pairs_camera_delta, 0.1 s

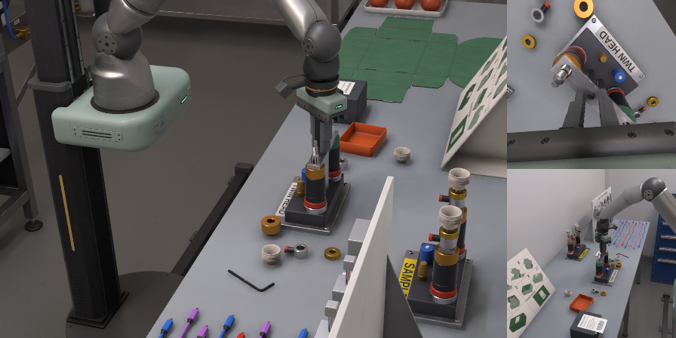R 139 -52 1737, 4 86 50, -54 -41 74, 18. Base. Camera 999, -4 -86 -50

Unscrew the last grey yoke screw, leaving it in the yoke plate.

rotation rx=+0.8 ry=+18.2 rz=+10.5 | base forward=+0 left=+0 turn_left=+0.0
